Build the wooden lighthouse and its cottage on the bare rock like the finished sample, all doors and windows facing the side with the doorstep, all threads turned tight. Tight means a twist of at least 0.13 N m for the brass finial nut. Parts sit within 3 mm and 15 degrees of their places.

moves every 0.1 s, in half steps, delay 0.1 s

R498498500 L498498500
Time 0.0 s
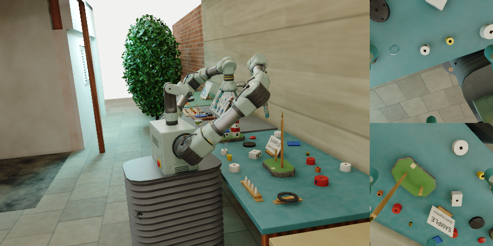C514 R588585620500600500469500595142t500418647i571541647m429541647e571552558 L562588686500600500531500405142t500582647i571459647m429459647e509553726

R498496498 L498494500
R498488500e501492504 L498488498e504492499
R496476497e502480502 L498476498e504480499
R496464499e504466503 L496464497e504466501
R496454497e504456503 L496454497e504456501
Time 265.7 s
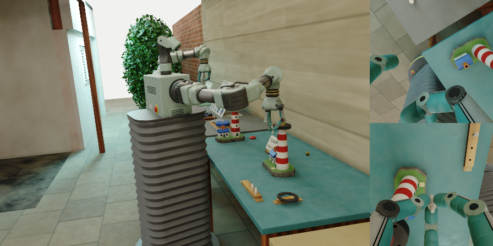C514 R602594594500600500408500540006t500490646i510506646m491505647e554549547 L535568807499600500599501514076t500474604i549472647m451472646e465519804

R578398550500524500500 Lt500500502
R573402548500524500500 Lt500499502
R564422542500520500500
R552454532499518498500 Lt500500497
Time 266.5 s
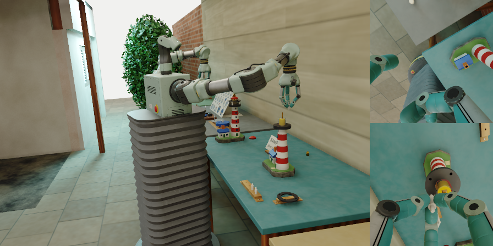C514 R622582607500600500419500559006t500490646i510506646m491505647e570541563 L535568808499600500599501514076t500474603i549472647m451472646e465519804

R497574499
R496540499 Lt500500501
R498512501
Lt500500502
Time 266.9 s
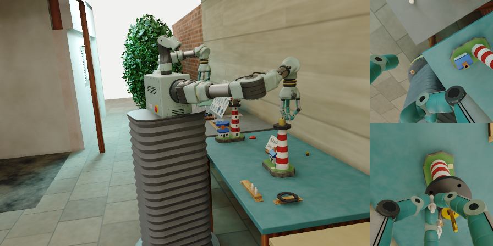C514 R622591606500600500419500559006t500490646i510506646m491505646e569546561 L535568807499600500599501514076t500474604i549472647m451472646e465519804

hold
Lt500500502
R497500499501500502500 Lt500500502
R498502501500500506500 Lt500500501
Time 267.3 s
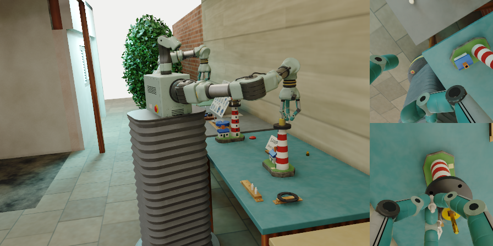C514 R622591606500600500419500559006t500490646i510506646m491505646e569546561 L535568808499600500599501514076t500474607i549472647m451472646e465519804

R501506502500500511500 Lt500500497
R501508502
R501510502500500506500
R498510501
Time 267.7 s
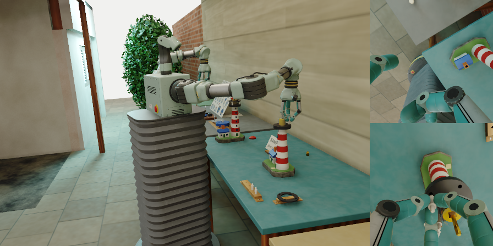C514 R622593607495600500419496559006t500490646i510506646m491505646e571546563 L535568808499600500599501514076t500474604i549472647m451472646e465519804

R497510499501500502500
R497512499
R497510499 Lt500500501
hold
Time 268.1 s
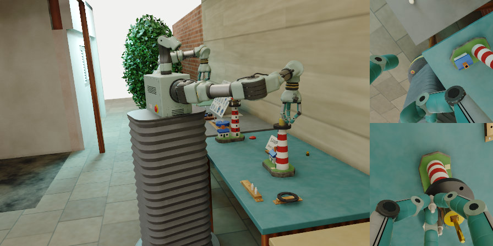C514 R623596607494600500419495559006t500490646i510506646m491505646e571547563 L535568807499600500599501514076t500474604i549472647m451472646e465519804

R496500501 Lt500500502
Lt500500502
Lt500500502
hold
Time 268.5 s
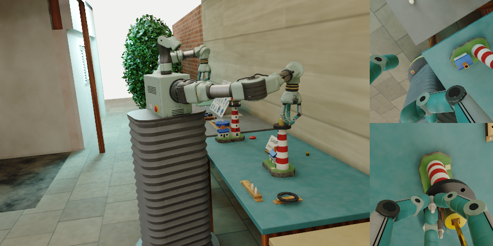C514 R622596607494600500419495559006t500490646i510506646m491505646e571548563 L535568808499600500599501514076t500474606i549472647m451472646e465519804

Rt500505498i495498498m505496497 Lt500500498
Rt500501500i499500500m501499500 Lt500500497
Rt500499500i501501500m499501500
Rt500498500i502501500m498501500
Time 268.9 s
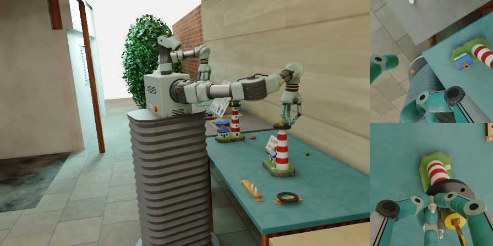C514 R622596607494600500419495559008t500489647i511507646m489506647e571548563 L535568808499600500599501514076t500474604i549472647m451472646e465519804

Rt500496499i503502499m497502499
Rt500493500i506503500m494503500 Lt500500501
Rt500493500m494504500
Lt500500501
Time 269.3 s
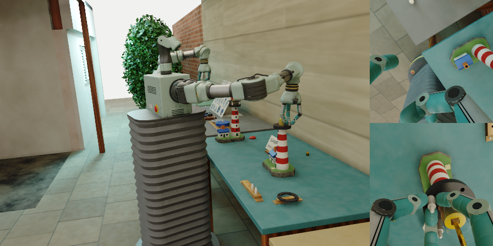C514 R622596607494600500419495559017t500483646i515509646m486508647e571548563 L535568808499600500599501514077t500473604i549472647m451472646e465519804

Lt500500502
Rt500499500 Lt500500502
Lt500500502
hold
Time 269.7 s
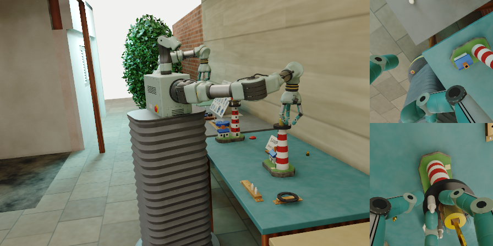C514 R622596607494600500419495559024t500480647i518510646m482510647e571548563 L535568808499600500599501514076t500473607i549472647m451472646e465519804

Lt500500498
Lt500500497
R497484499
R497448499
R497410499
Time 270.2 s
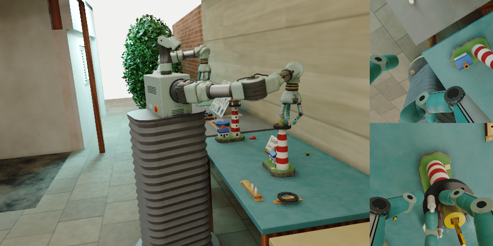C514 R622592607494600500420495559024t500480647i518510646m482510647e571546563 L535568807499600500599501514077t500473604i549472647m451472646e465519804

R496384499
R490388495 Lt500500501
R478418487
R462466471498502501500 Lt500500502
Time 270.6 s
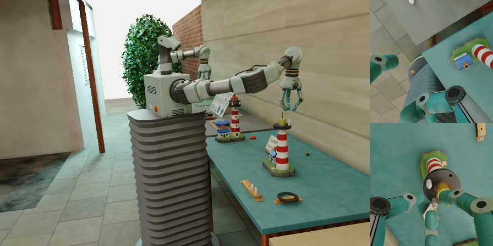C514 R621575605494600500420495559024t500480647i518510646m482510647e570537565 L535568808499600500599501514077t500473605i549472647m451472646e465519804

R444522457499504498500 Lt500500502
R431566444499504498500 Lt500500502
R421592435499504498500
R416600433499504498500 Lt500500498
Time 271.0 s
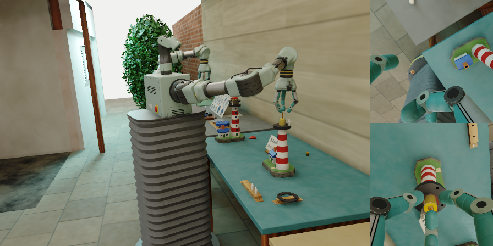C514 R609586596496600500421497561024t500480647i518510646m482510647e561544554 L535568807499600500599501514077t500473607i549472647m451472646e465519804

R412602434501504497500 Lt500501497
R412602434501504497500
R412602434501504497500
R412602434499504498500
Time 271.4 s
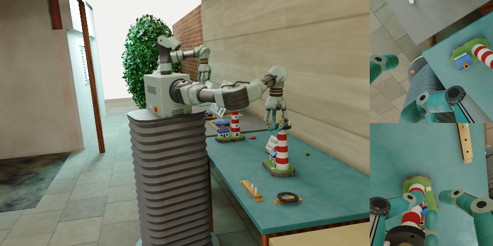C514 R596602585497600500422498563024t500480647i518510646m482510647e544554541 L535568807499600500599501514076t500474604i549472647m451472646e465519804

R412604434499504498500e392536456
R412604434499504498500e393536464
R412604434501506497500e389538470 Lt500499501
R415602435
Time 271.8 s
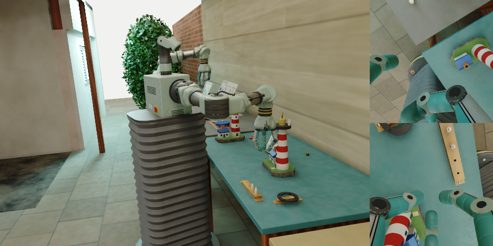C514 R581621573498600500424499565024t500480647i518510646m482510647e524560534 L535568807499600500599501514076t500474604i549472647m451472646e465519804

R415606437501504497500 Lt500499502
R426604444499504498500 Lt500500501
R448596462e450524497 Lt500501498
R473576480e478522499
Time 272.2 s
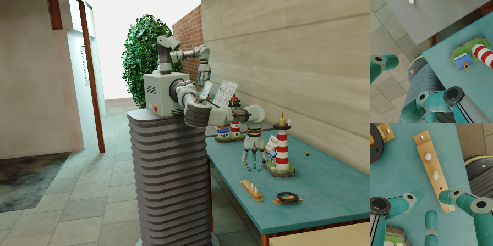C514 R569640564499600500425499567024t500480647i518510646m482510647e509564531 L535568807500600500599500514076t500474605i549472647m451472646e466519805

R489546493499500498500
Lt500500499
hold
hold
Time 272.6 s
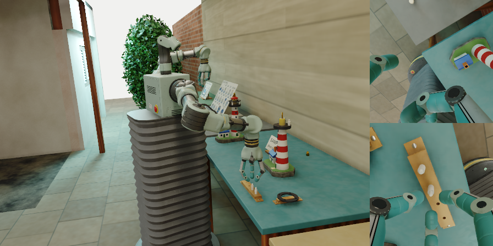C514 R568646563500600500425500567024t500480647i518510646m482510647e508566531 L535568807499600500599501514076t500474603i549472647m451472646e466519804

R497518499 Lt500500501
R497538499
R499550498 Lt500500502
R500546500
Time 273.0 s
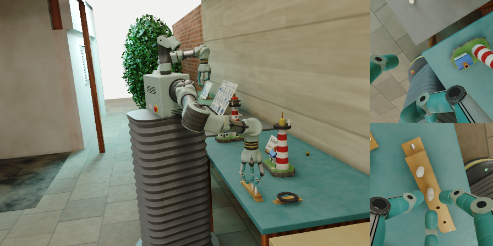C514 R568652562500600500425500567024t500480647i518510646m482510647e509567532 L535568808499600500599501514076t500474604i549472647m451472646e466519804

R498528501 Lt500499502
R498512501 Lt500499502
hold
Lt500500498
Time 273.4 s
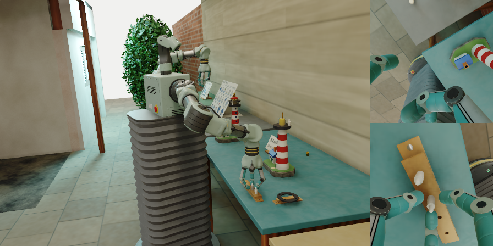C514 R568655563500600500425500567024t500480647i518510646m482510647e511568532 L535568807499600500599501514077t500473607i549472647m451472646e466519804

Lt500501497
Rt500504500i497498500m504498500
Rt500505500i496498500m505497500
Rt500505500
Rt500505500i496498500m505497500
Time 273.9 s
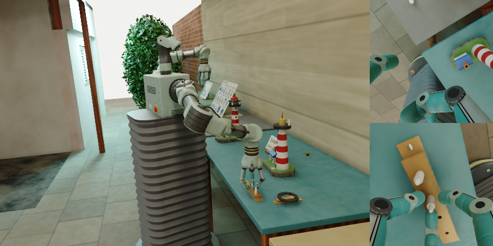C514 R568655563500600500425500567016t500484647i515508646m486508647e511568532 L535568807499600500599501514076t500474604i549472647m451472646e466519804

Rt500505500i496498500m505497500 Lt500500501
Rt500505500i496498500m505497500
Rt500505500i496498500m505497500 Lt500500501
Rt500501499i499499499m502498498 Lt500500502
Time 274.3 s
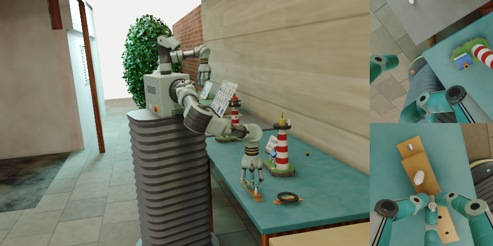C514 R568655563500600500425500567008t500489647i512507647m490506648e511568532 L535568807499600500599501514076t500474605i549472647m451472646e466519804

Rt500505497i494496496m507496495
Rt500509495i489493493m512493492
R497492499t500511494i487492492m514492491 Lt500500498
R497466499 Lt500500497
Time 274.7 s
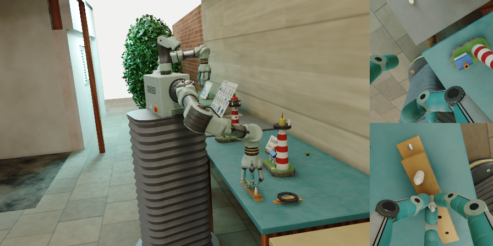C514 R568655563500600500425500567006t500490646i511506646m491505646e511568532 L535568807499600500599501514076t500474606i549472647m451472646e466519804

R499434503i488493493
R506398511500506500500
R515374524500512500500
R531372544500522500500e534476500
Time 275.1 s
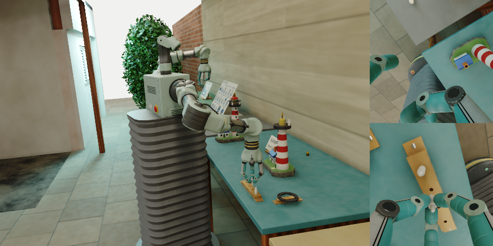C514 R569640564500600500427500569005t500490646i510506646m491505646e509564531 L535568807499600500599501514076t500474603i549472647m451472646e466519804

R544380563500530500500e564486506 Lt500500501
R555392574500536500500
R559394579500538500500 Lt500500502
R559398579501540502500
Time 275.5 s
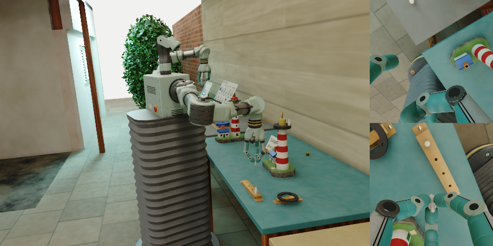C514 R578621576501600500442501582005t500490646i510506646m491505646e521561533 L535568808499600500599501514076t500474604i549472647m451472646e466519804

R557398579501540502500 Lt500500502
R557398579501540502500 Lt500499502
R557398579500540500500t500509496i489494494m512493493
R557398579500540500500t500507496i490494495m511494494 Lt500500497
